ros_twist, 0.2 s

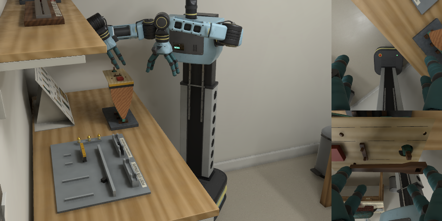R 405 -250 300, -29 31 -91, -73 -69 0, 109, tips 18 -62 131, 19 64 131, -19 44 135, -19 -44 135. L 474 29 311, 0 0 -100, 0 -100 0, 112, tips 19 66 131, 19 -66 131, -19 -66 131, -19 66 131. Base. Camera 1890 705 822, -83 -39 -41, -42 91 -1

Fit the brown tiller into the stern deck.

right_twist: {linear: {x: 0.016, y: 0.015, z: -0.028}, angular: {x: 0.01, y: -0.03, z: 0.00}}
right_gripper: {position: 0.095}
right_thumb: {thumb_x: 0.000, thumb_y: 0.000, thumb_z: 0.000}
right_index: {index_x: 0.000, index_y: 0.000, index_z: 0.000}
right_middle: {middle_x: 0.000, middle_y: 0.000, middle_z: 0.000}
right_ring: {ring_x: 0.000, ring_y: 0.000, ring_z: 0.000}
left_twist: {linear: {x: 0.000, y: 0.000, z: 0.000}, angular: {x: 0.00, y: 0.00, z: 0.00}}
left_gripper: {position: 0.112}
left_thumb: {thumb_x: 0.000, thumb_y: 0.000, thumb_z: 0.000}
left_index: {index_x: 0.000, index_y: 0.000, index_z: 0.000}
left_middle: {middle_x: 0.000, middle_y: 0.000, middle_z: 0.000}
left_ring: {ring_x: 0.000, ring_y: 0.000, ring_z: 0.000}
cmd_vel: {linear: {x: 0.000, y: 0.000}, angular: {z: 0.00}}
